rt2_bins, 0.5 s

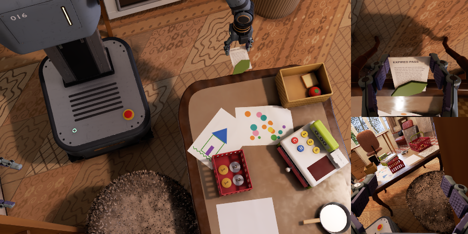R 403 -249 262, 50 86 -7, 78 -48 -40, 106. L 76 595 11, 15 -2 -99, 9 100 0, 69. Camera 694 146 1523, -27 9 -96, 30 95 0

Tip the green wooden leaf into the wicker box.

0 128 128 128 128 128 128 0 150 125 140 128 128 128 108
